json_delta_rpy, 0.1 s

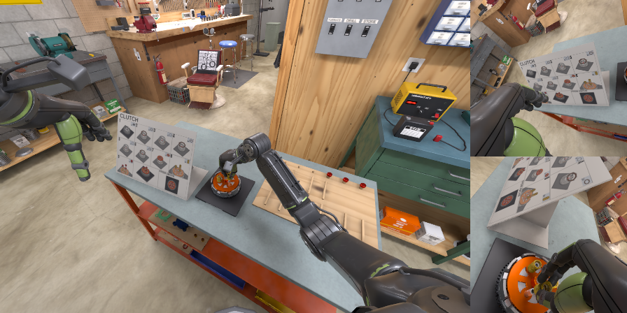R 563 -98 138, 0 0 -100, 83 56 0, 8, tips 15 35 125, 24 56 125, 5 61 125, -10 43 56, -22 42 51. L 424 194 426, 0 -1 -100, -100 0 0, 96, tips 15 12 123, 21 -106 124, 4 -106 125, -13 -107 122, -28 -104 102. Base. Camera 105 -17 658, 72 -17 -67, -22 -97 0

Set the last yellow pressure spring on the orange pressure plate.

{"right": {"grip": 0.00}}
